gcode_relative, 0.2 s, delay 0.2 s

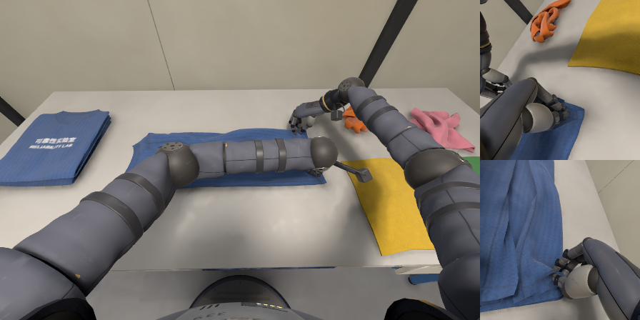R 673 -226 821, 1 0 -100, 39 92 1, 0, tips 16 45 122, 23 58 126, 4 56 125, -12 51 121, -28 53 110. L 478 -249 819, 0 0 -100, -82 57 0, 0, tips 13 -50 123, 22 -52 126, 2 -48 125, -13 -47 122, -28 -49 110. Base. Head 0 52. Camera 125 0 1343, 61 0 -79, 0 -100 0

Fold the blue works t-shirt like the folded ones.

T2 M100 (thumb) -2.1 17.6 8.4
T2 M100 (index) 0.7 -9.7 4.6
T2 M100 (middle) -0.6 -6.2 2.3
T2 M100 (ring) 0.0 -2.0 0.0
T2 M100 (little) 0.0 -1.5 0.0
